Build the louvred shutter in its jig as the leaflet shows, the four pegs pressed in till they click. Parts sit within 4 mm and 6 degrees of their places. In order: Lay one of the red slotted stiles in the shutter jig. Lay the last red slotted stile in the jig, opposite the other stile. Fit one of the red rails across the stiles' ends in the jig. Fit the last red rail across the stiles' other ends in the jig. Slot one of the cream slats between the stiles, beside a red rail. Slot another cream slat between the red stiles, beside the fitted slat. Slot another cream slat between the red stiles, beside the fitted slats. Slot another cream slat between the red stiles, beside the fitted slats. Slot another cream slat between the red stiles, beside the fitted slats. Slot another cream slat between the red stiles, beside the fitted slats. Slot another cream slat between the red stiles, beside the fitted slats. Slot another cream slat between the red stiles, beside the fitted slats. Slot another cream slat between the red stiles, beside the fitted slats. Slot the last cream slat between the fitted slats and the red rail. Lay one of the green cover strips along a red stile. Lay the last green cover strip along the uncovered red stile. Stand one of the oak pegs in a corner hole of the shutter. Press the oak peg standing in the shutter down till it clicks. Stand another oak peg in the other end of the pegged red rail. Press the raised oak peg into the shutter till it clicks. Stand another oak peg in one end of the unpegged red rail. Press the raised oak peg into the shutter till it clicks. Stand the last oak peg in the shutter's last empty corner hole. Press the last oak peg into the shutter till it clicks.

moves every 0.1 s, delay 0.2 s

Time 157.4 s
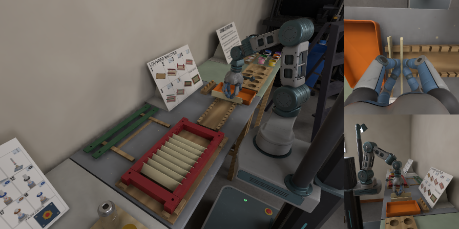C536 R589656510500600500402500479007t500487656i513500656m500513656r487500656e623554459

R479493466490500505500
R475499460489500506500
R473501456488500507500
R472501454487500508500e499502503
R471502454487500508500
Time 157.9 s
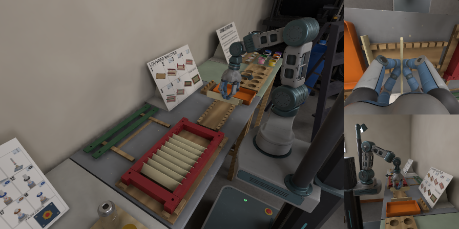C536 R578650494491599487403488480007t500487656i513500656m500513656r487500656e624553454

R472502454487501508500
R471502454487501508500
R471502454487501508500
R472501454487500508500
R472501454487500508500
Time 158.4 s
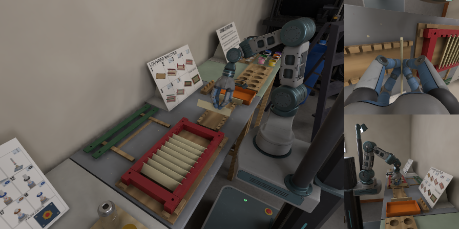C536 R561651470477591467405471485007t500487656i513500656m500513656r487500656e622553455

R471502454487501508500
R472502454487501507500
R473502456488500507500
R476504461490500506500
R481507468492501505500
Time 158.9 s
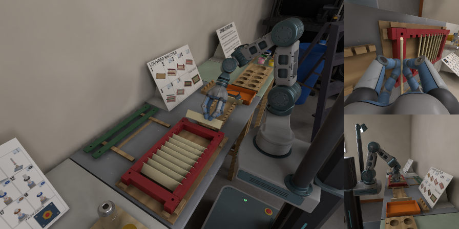C536 R545651446465578449410456494006t500487656i513500656m500513656r487500656e614554458

R486510476495501503500
R490511483498500502500
R494509490
R497505495
Re501503500
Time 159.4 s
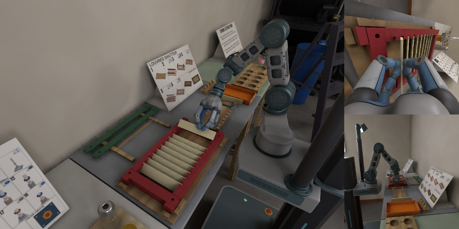C536 R536655433460571442413450499006t500487656i513500656m500513656r487500656e603556461

hold
R500500500
hold
hold
hold
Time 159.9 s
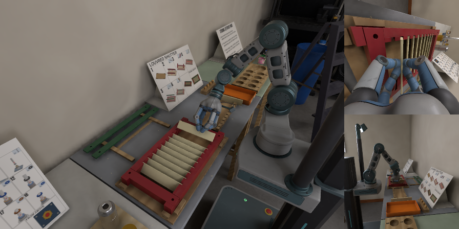C536 R536656432460571442413450499006t500487656i513500656m500513656r487500656e602557461

hold
hold
R500501499500500501500
R499502498
R498503497
R497504496
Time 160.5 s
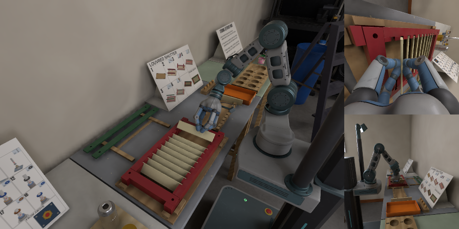C536 R535657432460571442414449499006t500487656i513500656m500513656r487500656e602557461

R498504496
R498504496
R498504496
R498504497
R498504497
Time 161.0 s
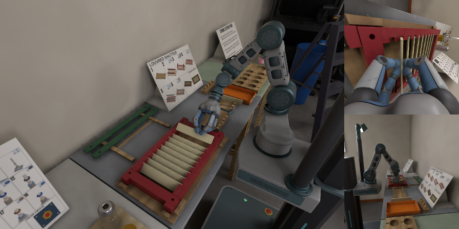C536 R534659430460570442414449499006t500487656i513500656m500513656r487500656e600558461

R498504497
R498504496
hold
R499501499
hold
